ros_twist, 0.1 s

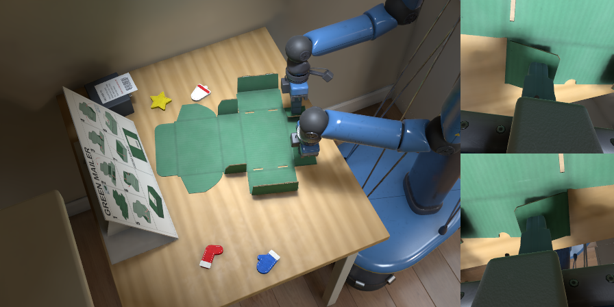R 393 -77 40, 1 22 -98, -1 -98 -22, 0. L 395 68 39, 0 -22 -97, 0 -97 22, 0. Base. Camera 656 898 1468, -3 -51 -86, -99 11 -3

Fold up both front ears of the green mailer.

right_twist: {linear: {x: -0.012, y: -0.135, z: 0.093}, angular: {x: -0.62, y: -0.06, z: -0.01}}
right_gripper: {position: 0.000}
left_twist: {linear: {x: 0.000, y: 0.140, z: 0.088}, angular: {x: 0.66, y: -0.03, z: 0.00}}
left_gripper: {position: 0.000}
cmd_vel: {linear: {x: 0.000, y: 0.000}, angular: {z: 0.00}}
